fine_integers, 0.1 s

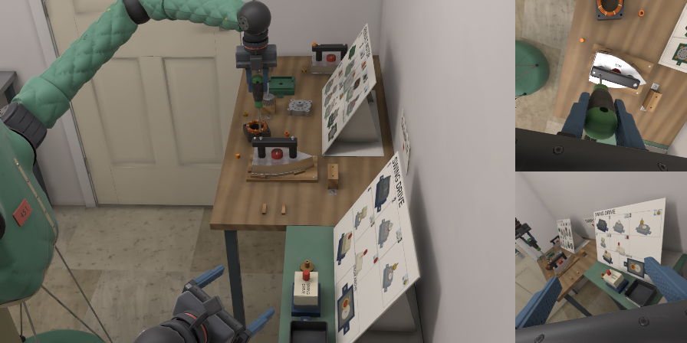R 709 -487 317, 61 76 -22, 71 -65 -27, 110. L 760 310 290, -1 3 -100, 100 -4 -1, 31. Base. Camera 757 -1247 1151, -1 80 -60, 100 -3 -5
70925,-48689,31749,-19336,-6154,-13438,11000,75968,31022,29018,-22425,-21648,-239,3137,0,0,0

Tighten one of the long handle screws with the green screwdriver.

70946,-48689,31729,-19337,-6164,-13447,11000,76088,30785,28594,-22435,-21637,-240,2181,4,-1,4
